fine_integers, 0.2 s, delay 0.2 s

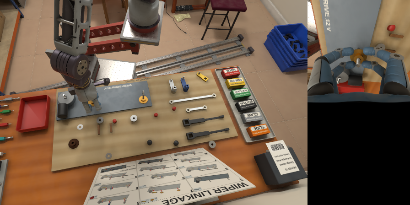R 155 -518 860, 0 0 -100, 46 -89 0, 19, tips 18 -17 130, 18 17 130, -18 15 130, -18 -16 129. Base. Camera 405 -814 1508, 0 46 -89, 99 11 5
15470,-51805,85951,30537,7361,32,1866,1824,-1747,13015,1842,1718,12996,-1842,1470,12999,-1842,-1591,12934,0,0,0

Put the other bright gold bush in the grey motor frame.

15539,-51848,81784,30526,7358,18,365,1883,-1345,12791,1842,985,12636,-1842,833,12650,-1842,-764,12541,9,12,0
